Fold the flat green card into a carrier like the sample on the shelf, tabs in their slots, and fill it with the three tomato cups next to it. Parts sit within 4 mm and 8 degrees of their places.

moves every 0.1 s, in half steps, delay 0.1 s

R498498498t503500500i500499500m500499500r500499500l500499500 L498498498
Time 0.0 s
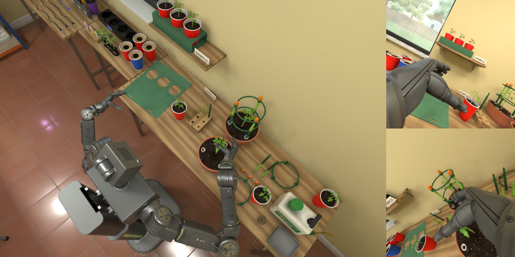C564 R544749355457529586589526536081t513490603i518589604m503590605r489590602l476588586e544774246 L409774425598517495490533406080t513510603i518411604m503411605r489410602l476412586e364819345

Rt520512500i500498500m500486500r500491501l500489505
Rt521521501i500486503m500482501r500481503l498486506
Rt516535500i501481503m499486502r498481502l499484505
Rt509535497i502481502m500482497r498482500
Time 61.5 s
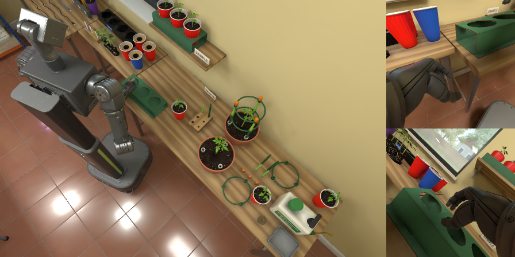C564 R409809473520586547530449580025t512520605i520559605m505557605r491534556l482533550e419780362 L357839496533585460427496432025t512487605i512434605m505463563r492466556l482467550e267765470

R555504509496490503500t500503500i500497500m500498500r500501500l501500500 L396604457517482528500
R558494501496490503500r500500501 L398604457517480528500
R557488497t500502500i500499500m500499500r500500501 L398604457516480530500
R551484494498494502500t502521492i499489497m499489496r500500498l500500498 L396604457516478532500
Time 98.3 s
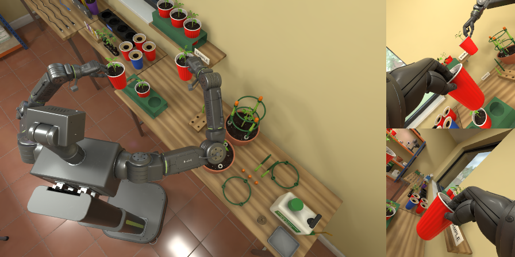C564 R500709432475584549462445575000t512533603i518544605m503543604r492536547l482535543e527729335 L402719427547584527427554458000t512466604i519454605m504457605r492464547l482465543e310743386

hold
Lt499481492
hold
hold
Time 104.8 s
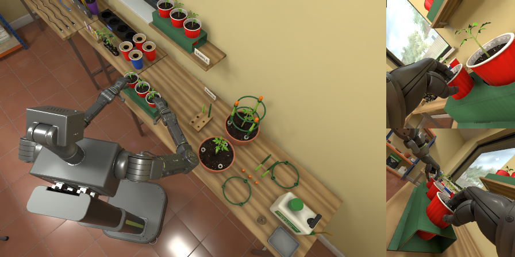C564 R450805441473581552463441572013t512527605i520552605m505552605r492534554l482533549e500770335 L402806478522582553468557424013t513473604i519448605m505448605r492466554l482467548e347775374

R503480488515500508500l500500501 L495480489517500492500
R511472475515500506500 L491474477517500492500
R522460456511500505500 L485464462513500494500l500500501
R530438437 L473442440
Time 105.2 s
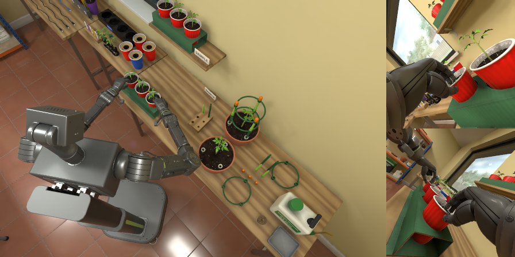C564 R451802439470576558465435567013t512527605i520552605m505552605r492534555l482533550e502769333 L402802476525576559470564430013t513473604i519448605m505448605r492466555l482467549e347777370

R538418422 L465422423
R539410414 L463408411502500498500e420512448
R539410416 L463408407
R533424428 L468420417
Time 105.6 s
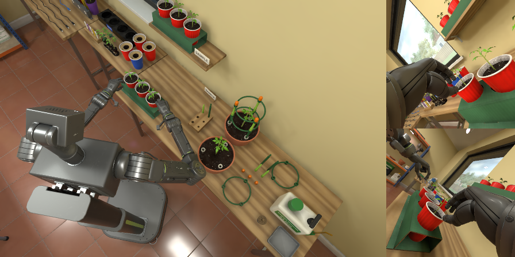C564 R457790428469574560466433566013t512527605i520552605m505552605r492534555l482533550e508768321 L397791465526574562471567431013t513473604i519448605m505448605r492466556l482467550e338781361

R527440443 L474438434
R517462462 L483460458
hold
hold
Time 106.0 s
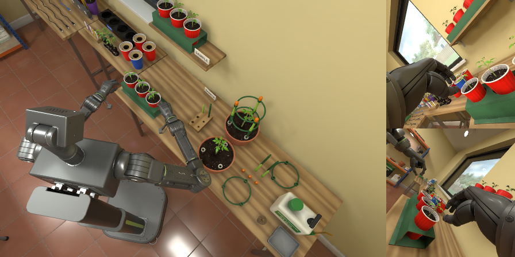C564 R462781419469574560466433566013t512527605i520552605m505552605r492534555l482533550e514763311 L393781455526574562471567431013t513473604i519448605m505448605r492466556l482467550e329781355

hold
R498496498 L498498498
hold
hold
hold
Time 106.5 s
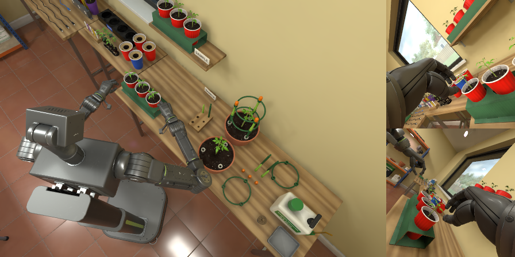C564 R462781419469574560466433566013t512527605i520552605m505552605r492534555l482533550e514762310 L393781455526574562471567431013t513473604i519448605m505448605r492466556l482467550e328781355

hold
hold
hold
hold
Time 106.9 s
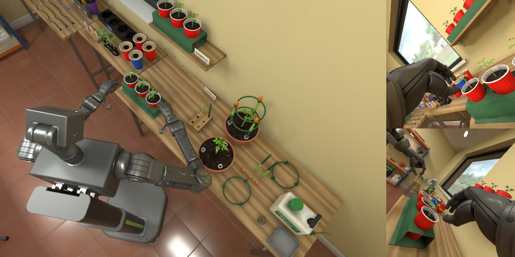C564 R462780419469574560466433566013t512527605i520552605m505552605r492534555l482533550e514762310 L393781455526574562471567431013t513473604i519448605m505448605r492466556l482467550e328781355

hold
hold
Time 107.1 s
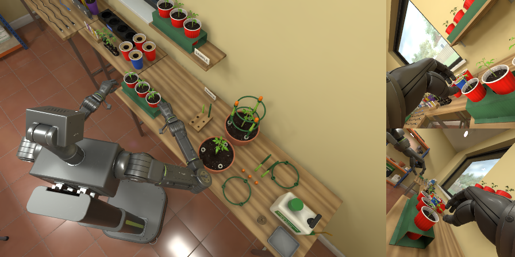C564 R462780419469574560466433566013t512527605i520552605m505552605r492534555l482533550e514762310 L393781455526574562471567431013t513473604i519448605m505448605r492466556l482467550e328781355

hold
hold
hold
hold
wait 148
done
